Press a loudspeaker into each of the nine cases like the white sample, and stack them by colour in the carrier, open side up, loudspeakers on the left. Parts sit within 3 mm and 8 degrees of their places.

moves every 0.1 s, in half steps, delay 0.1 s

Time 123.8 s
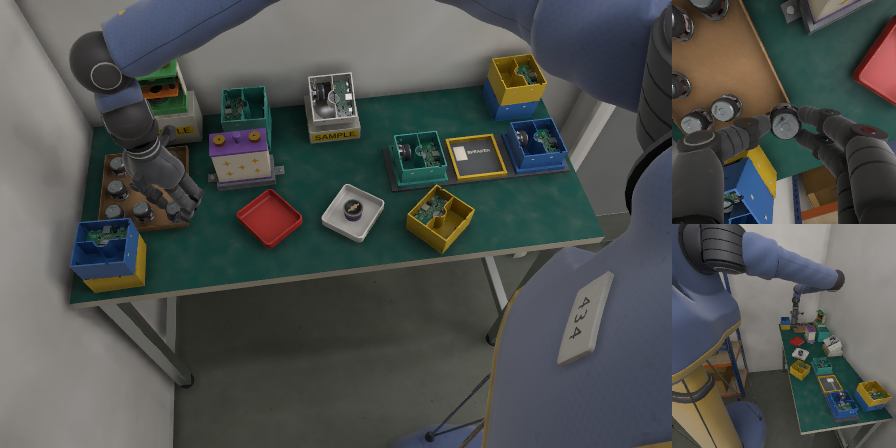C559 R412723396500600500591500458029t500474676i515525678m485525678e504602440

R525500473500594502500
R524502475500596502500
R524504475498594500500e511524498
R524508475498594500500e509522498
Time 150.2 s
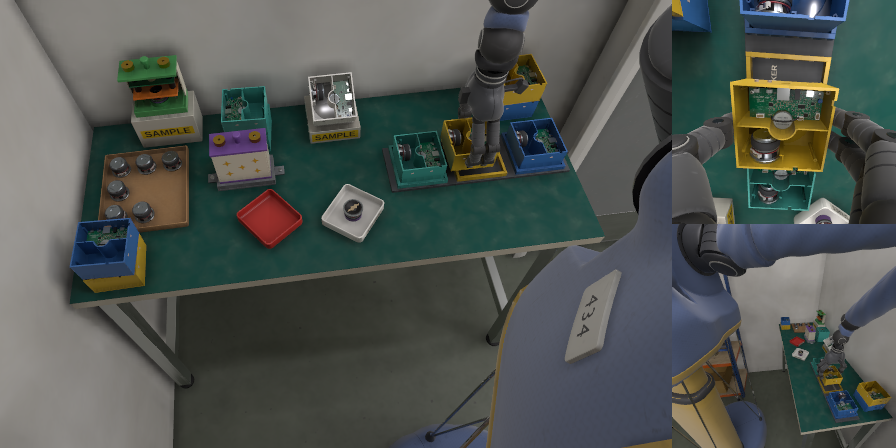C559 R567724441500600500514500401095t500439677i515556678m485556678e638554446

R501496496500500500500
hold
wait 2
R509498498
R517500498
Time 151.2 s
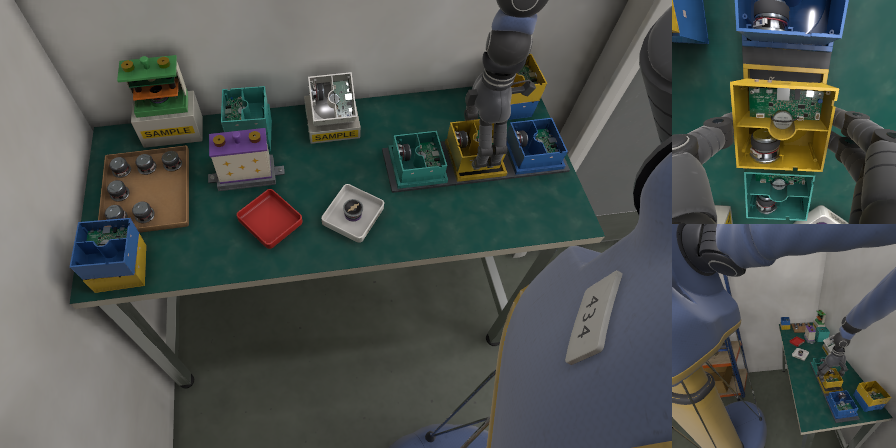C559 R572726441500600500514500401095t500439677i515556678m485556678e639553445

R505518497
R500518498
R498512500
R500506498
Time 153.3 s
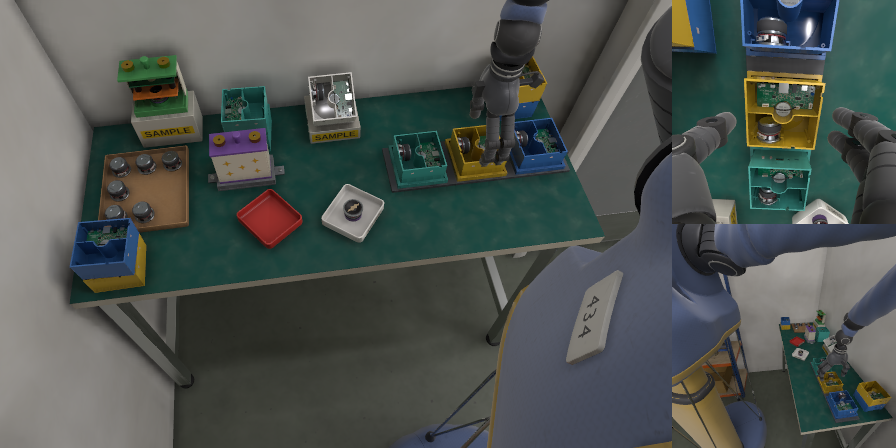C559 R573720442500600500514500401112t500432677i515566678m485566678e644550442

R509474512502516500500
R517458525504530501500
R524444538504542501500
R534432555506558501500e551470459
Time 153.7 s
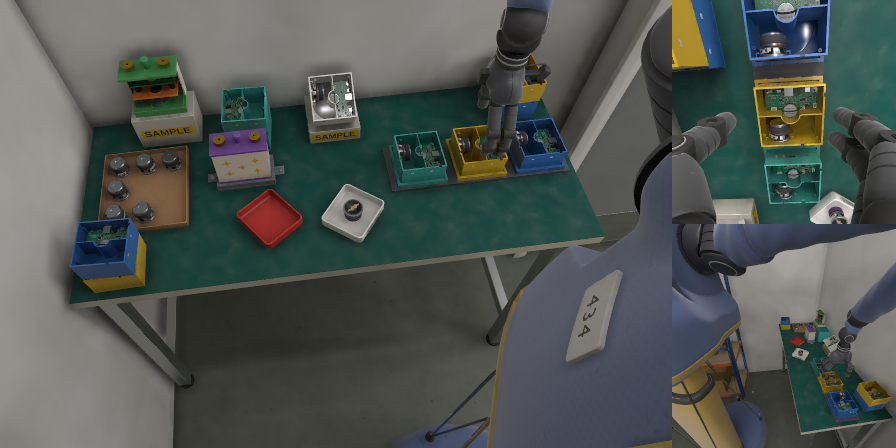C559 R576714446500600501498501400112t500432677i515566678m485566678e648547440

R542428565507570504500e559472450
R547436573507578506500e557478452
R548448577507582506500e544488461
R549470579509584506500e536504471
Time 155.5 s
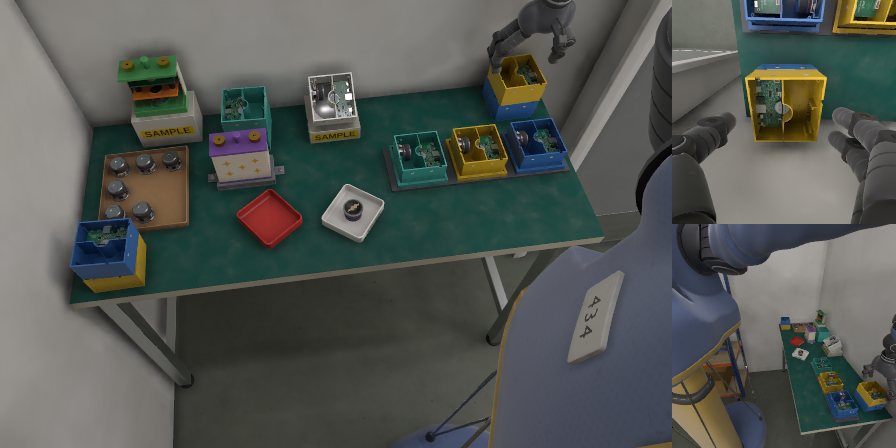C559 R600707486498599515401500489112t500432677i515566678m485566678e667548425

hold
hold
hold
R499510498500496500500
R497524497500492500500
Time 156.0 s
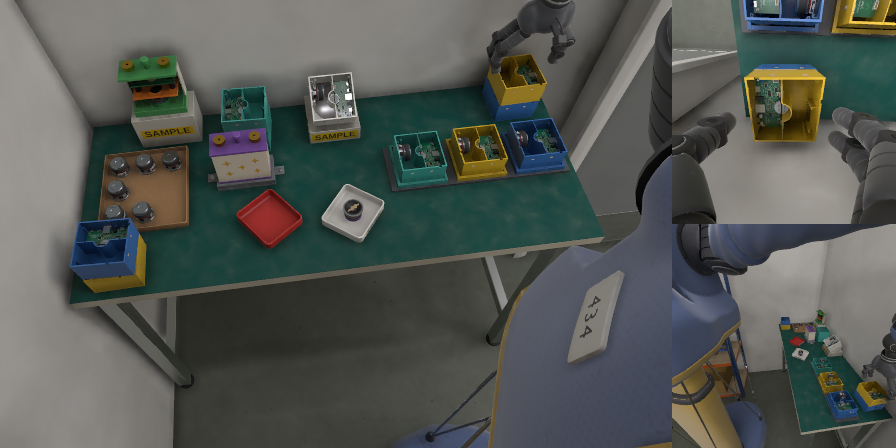C559 R599707486498599515401500489112t500432677i515566678m485566678e667548425

R496538499502492500500
R496546499502494500500e480526522
R497542497500496500500e480528522
R499528498
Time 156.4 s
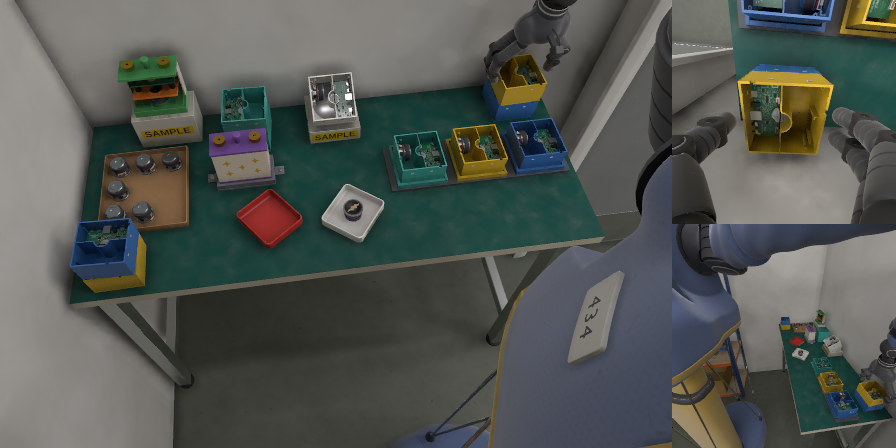C559 R599715486497599516401500484112t500432677i515566678m485566678e664551428

R501510496
R499500496
hold
hold
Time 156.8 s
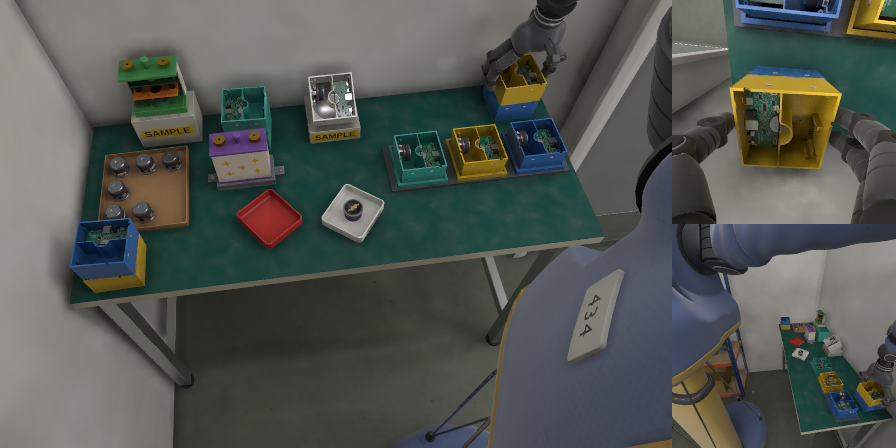C559 R599719486498599515401500483112t500432677i515566678m485566678e663553430

Rt500507500i500496500m500496500
Rt500508500i500488500m500489500
Ri500489500m500489500
Rt500507500i500495500m500495500
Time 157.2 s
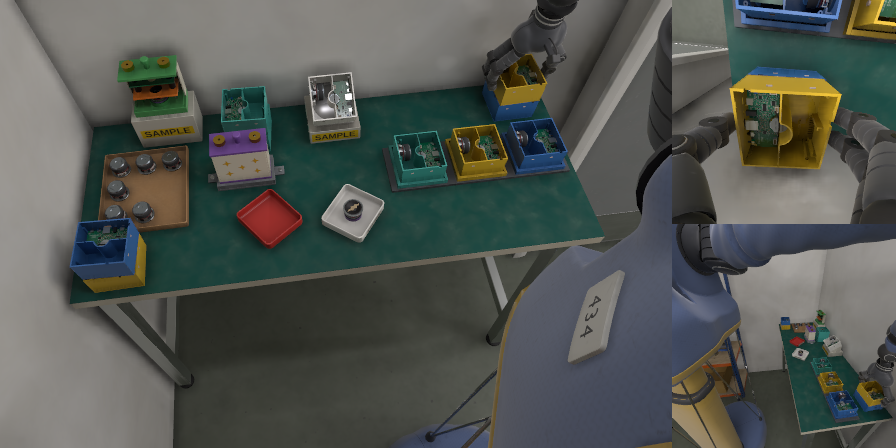C559 R599719486497599515401500483102t500437677i515562678m485562678e663553430

Rt500497500m500500501
Rt500501500i500497500m500497500
Rt500506500i500493500m500492500
Rt500510500i500492500m500491499
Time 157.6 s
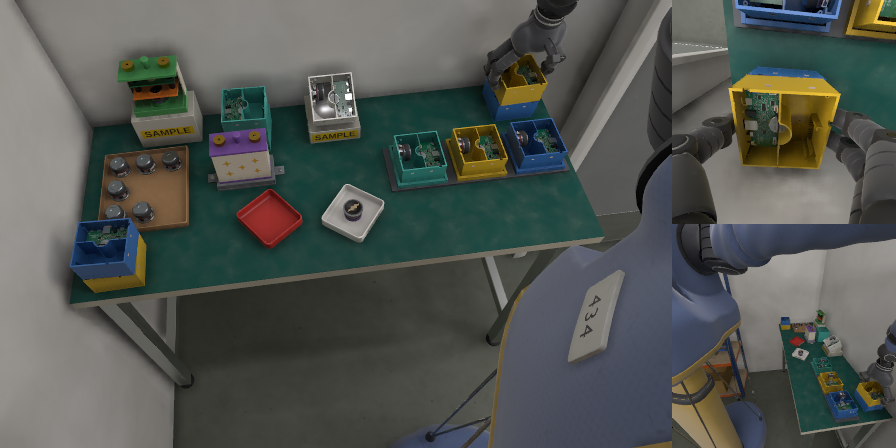C559 R599719486497599515401500483097t500438677i515557678m485557678e663553430

R499496498t500512500i500489499m500489499
R497488497500498500500t500514500i500489500m500489500
R496478493500496500500
R487462478499484498500i500490500m500490500
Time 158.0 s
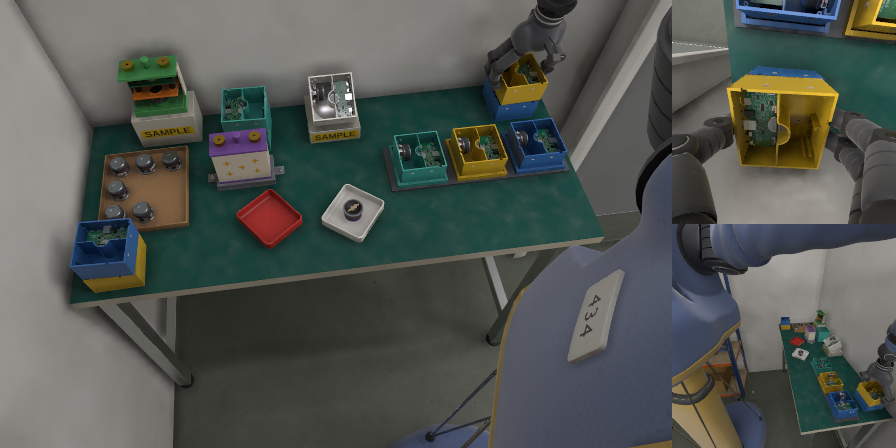C559 R599718486497599515402500482093t500439677i515554678m485554678e663552429

R477452460497472497500t500513500
R462446436497454495500e504474491
R450448414495440495500t500512500e499472494
R441456402493428494500e489476504
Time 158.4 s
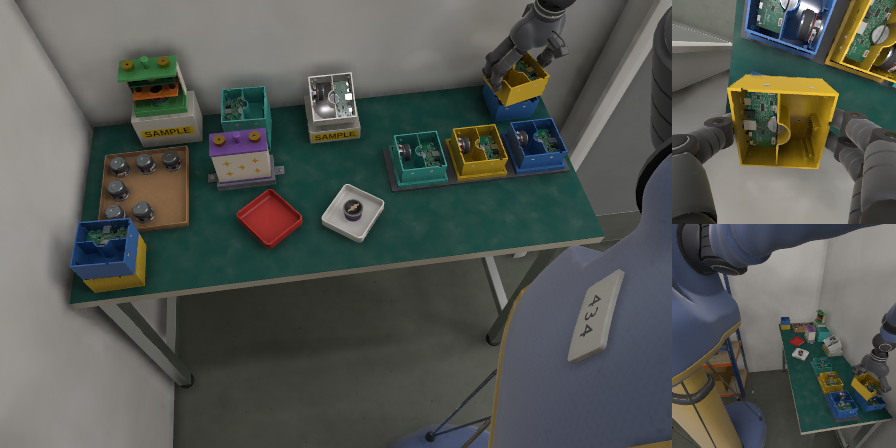C559 R593709475496599513409502458093t500439677i515554678m485554678e665547427

R436466395493422494500i500491500e483480510
R433478392495420497500e475488517
R434488390494418499500e472496522
R432498389494418501500e466508529
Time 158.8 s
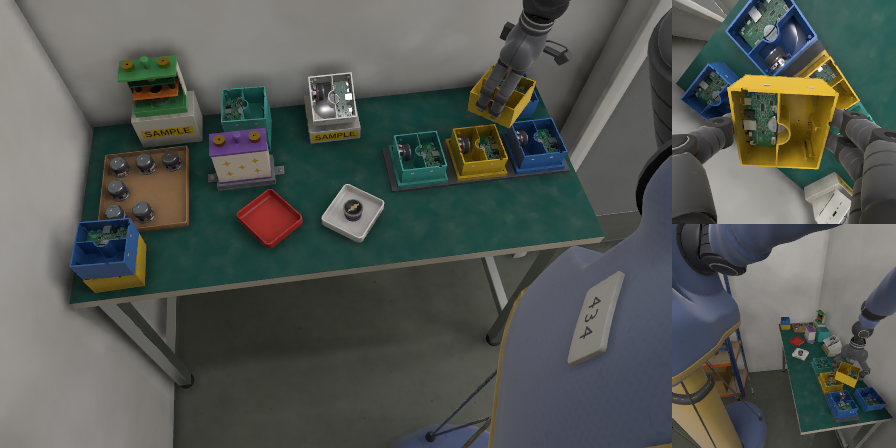C559 R580703453494600506447502415093t500439677i515554678m485554678e663542427

R432506387494418501500e458516537
R434516390494420501500e451526544
R435524392495420503500e446534547
R437534393497422505500e439542549
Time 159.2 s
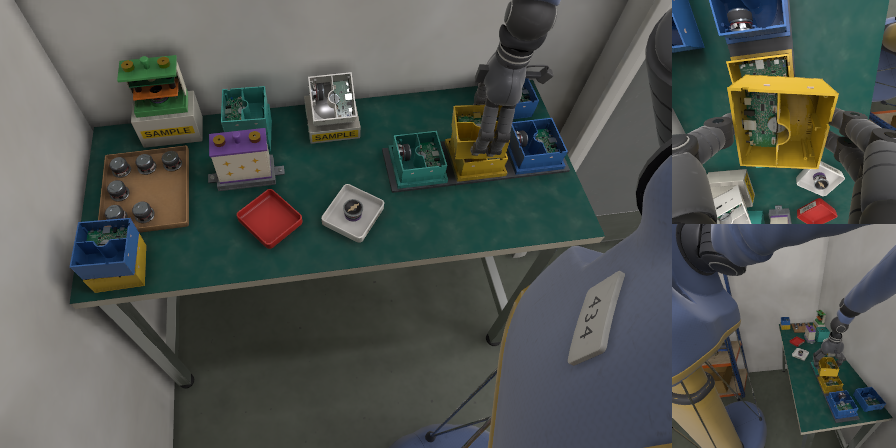C559 R566705430493600498504499400093t500439677i515554678m485554678e654544435

R438542395496424507500e428550553
R441550402496428507500e417558554
R445558409498434508500e416560552
R458564426498448508500
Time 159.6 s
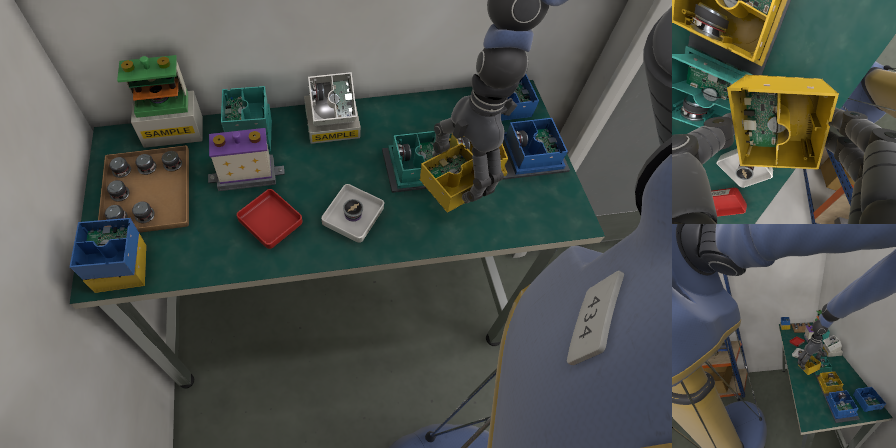C559 R554715408491599492556498417093t500439677i515554678m485554678e639554446

R470566446499462506500
R485562470499478504500
R493552484500490502500
R501534494
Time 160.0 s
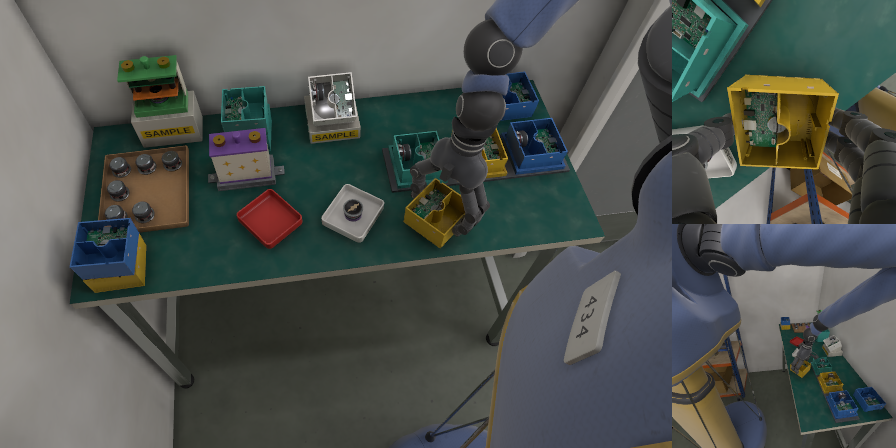C559 R548730398490599488574500433093t500439677i515554678m485554678e622567454

R502518499
hold
hold
Rt500509500i500493500m500493500
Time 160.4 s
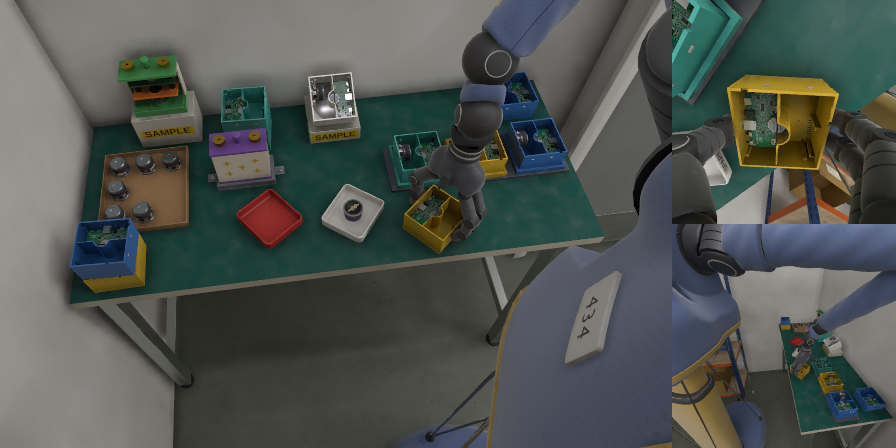C559 R548733398489599488575500433093t500439677i515554678m485554678e618569455

R502500499t500503500i500498500m500498500
Rt500499500i500501500m500501500
R502496499t500498500i500502500m500502500
R502488499t500497500i500503500m500503500
R500476498t500496500i500504500m500504500
R500460498t500493500i500510500m500510500
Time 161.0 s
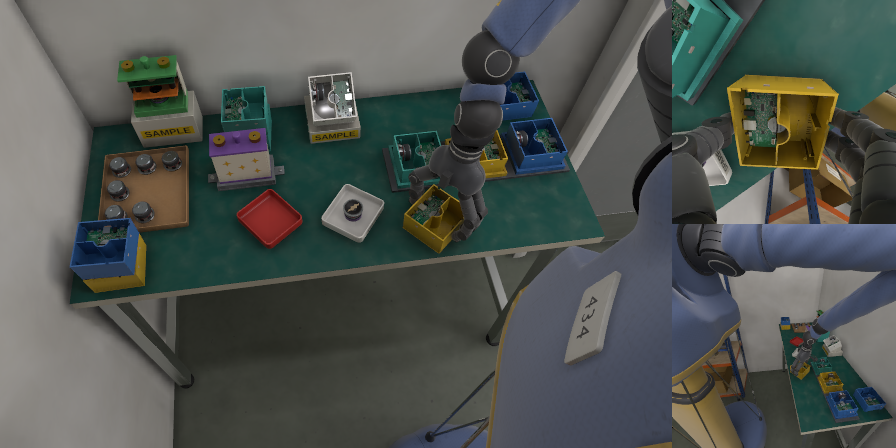C559 R548733398490599488575500433097t500437677i515556678m485556678e619569455

R499450498t500496500i500509500
R499454498
R499468498
R499484498
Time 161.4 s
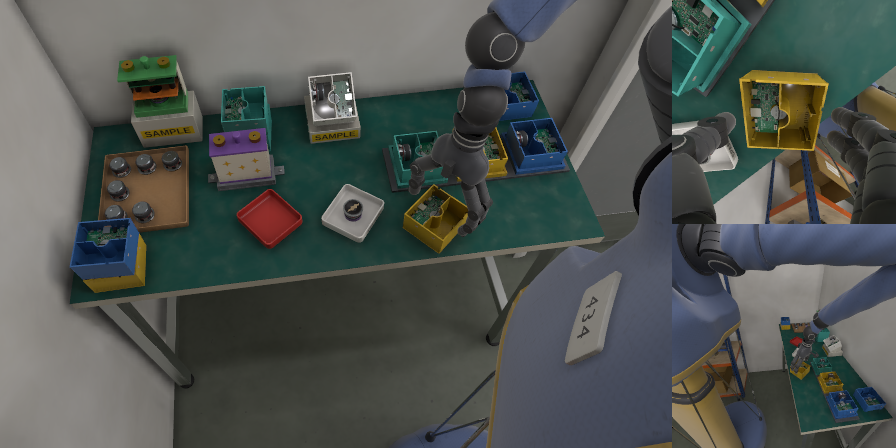C559 R548724398490599488574500433112t500432677i515565678m485565678e624564453

hold
hold
hold
hold
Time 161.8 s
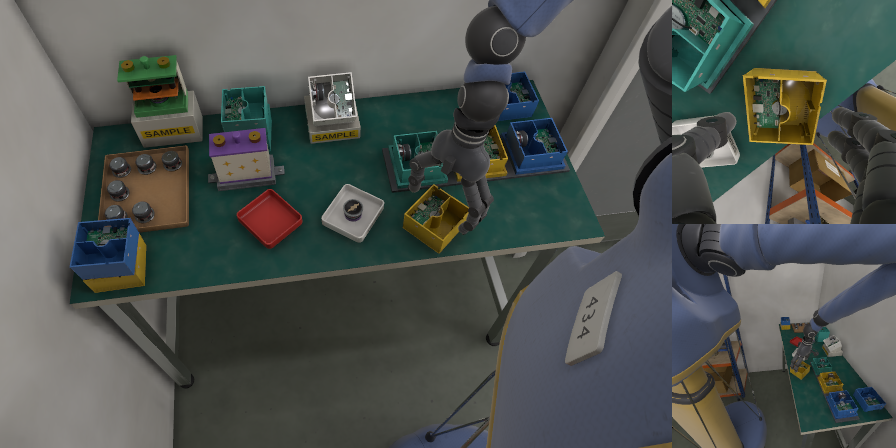C559 R547722398490599488574500433112t500432677i515566678m485566678e625564453

R501496496
R503496497
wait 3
R495492497500498500500t500512500i500493500m500492500
R484486498500494500500t500516500i500489500m500488500
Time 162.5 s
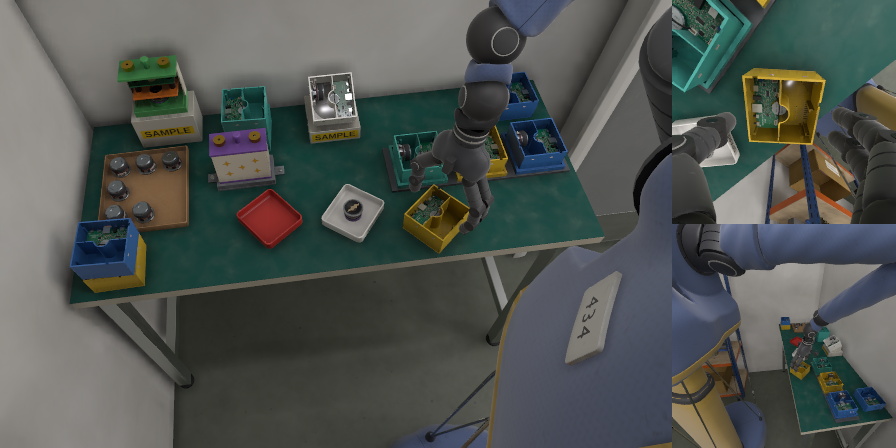C559 R548722398490599488574500433112t500432677i515566678m485566678e625563453

R459482499502488500500t500513500i500489500m500488500
R434484499504482501500t500505500i500489500m500488500
R403490500506474501500t500501500i500488500m500488500
R382498503506468501500t500502500i500488500m500488500
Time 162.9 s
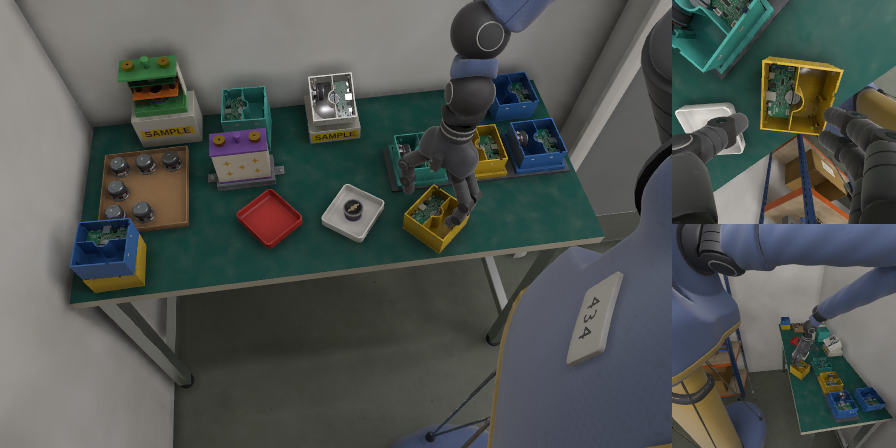C559 R539719398490599489580501440085t500446677i515554678m485553678e621566455

R368500504506464499500t500506500i500488500m500488500
R366502503508462500500t500511500i500488500m500488500
R366502501508462502500t500512500i500488500m500489500e373548517
R368502502508462502500t500512500i500494500m500495500e374540511
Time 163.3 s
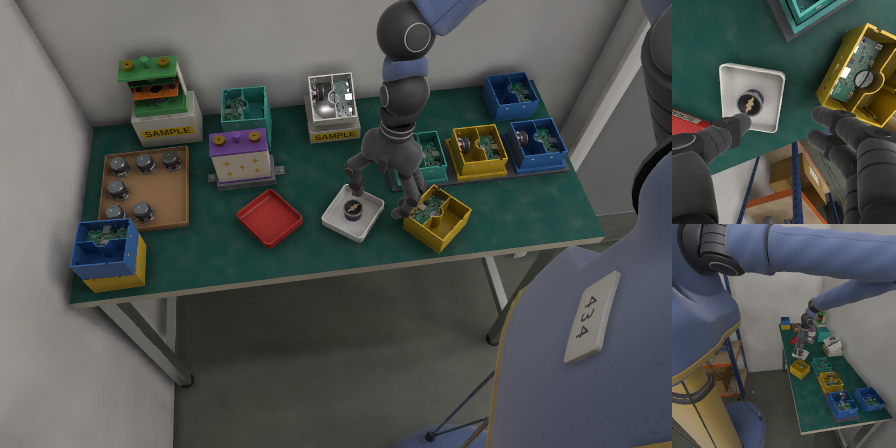C559 R513720399492599490592504462065t500452677i515539678m485538678e598579460

R355500505508458502500t500512500i500495500m500496500
R354502502506460499500t500503499i500496499m500496499
R366502503506462499500t500503500i500498500m500498500
R370502502506462501500t500503499i500498499m500498499e380524488
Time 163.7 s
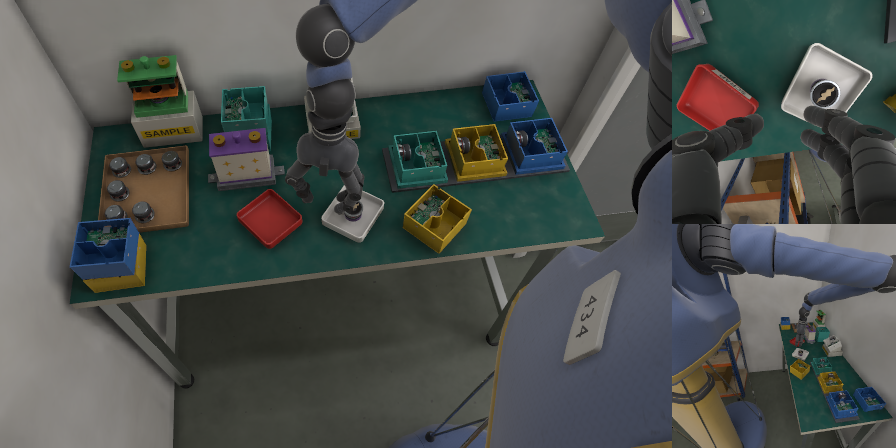C559 R485721400494600492599505489044t500465677i515531678m485531678e571588461

R370500502508462502500t500508499i500495499m500496499
R368500502508464502500t500501500i500499500m500499500
R368500504506464499500t500503500i500497500m500497500
R368500504506462499500t500498501i500503501m500503501e381512466
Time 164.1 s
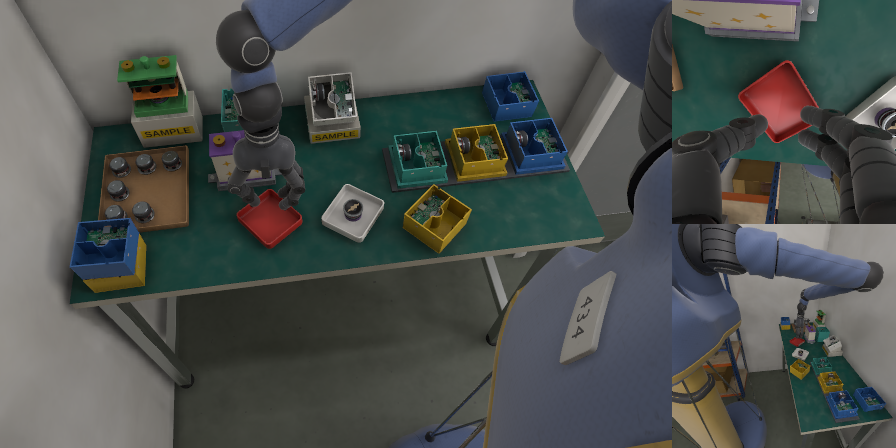C559 R457722401496600494598505517036t500470676i515528677m485528677e545593458

R368502504506462499500e382504462
R368500502506462501500
R368500502506462499500i500501500m500501500
R370500504506462499500
